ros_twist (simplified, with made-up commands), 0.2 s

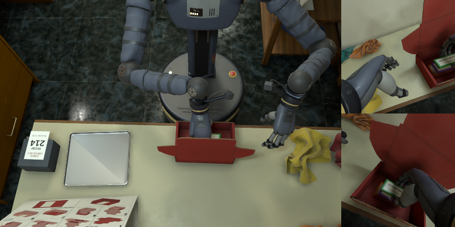R 584 36 80, -1 14 -99, 100 1 -1, 36, tips 15 20 124, 21 71 126, 4 71 125, -13 70 122, -27 67 109. L 566 235 119, -1 -38 -93, -100 -6 3, 80, tips 15 1 124, 21 -94 125, 4 -94 126, -13 -94 122, -27 -92 108. Base. Camera 1015 6 1218, -42 -9 -90, -7 100 -7

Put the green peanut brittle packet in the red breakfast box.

right_twist: {linear: {x: 0.003, y: 0.003, z: -0.085}, angular: {x: 0.00, y: 0.00, z: 0.00}}
right_gripper: {position: 0.021}
right_thumb: {thumb_x: 0.000, thumb_y: 0.000, thumb_z: 0.000}
right_index: {index_x: 0.000, index_y: 0.000, index_z: 0.000}
right_middle: {middle_x: 0.000, middle_y: 0.000, middle_z: 0.000}
right_ring: {ring_x: 0.000, ring_y: 0.000, ring_z: 0.000}
right_little: {little_x: 0.000, little_y: 0.000, little_z: 0.000}
left_twist: {linear: {x: 0.000, y: 0.000, z: 0.000}, angular: {x: 0.00, y: 0.00, z: 0.00}}
left_gripper: {position: 0.079}
left_thumb: {thumb_x: 0.000, thumb_y: 0.000, thumb_z: 0.000}
left_index: {index_x: 0.000, index_y: 0.000, index_z: 0.000}
left_middle: {middle_x: 0.000, middle_y: 0.000, middle_z: 0.000}
left_ring: {ring_x: 0.000, ring_y: 0.000, ring_z: 0.000}
left_little: {little_x: 0.000, little_y: 0.000, little_z: 0.000}
cmd_vel: {linear: {x: 0.000, y: 0.000}, angular: {z: 0.00}}
